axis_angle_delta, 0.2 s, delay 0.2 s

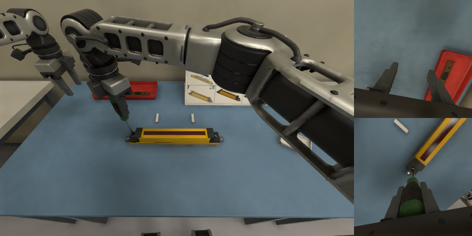R 419 155 172, 0 0 -100, -65 -76 0, 29. L 570 377 152, 1 0 -100, 100 -5 1, 57. Base. Head -2 49. Camera 118 -3 466, 66 -3 -75, -4 -100 0

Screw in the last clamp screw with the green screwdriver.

right position: 0.2 0.0 -0.2; rotation: -0.01 0.00 -1.00 53.8; gripper: 1.9
left position: 0.0 0.0 0.0
base: 0.0 0.0 0.0
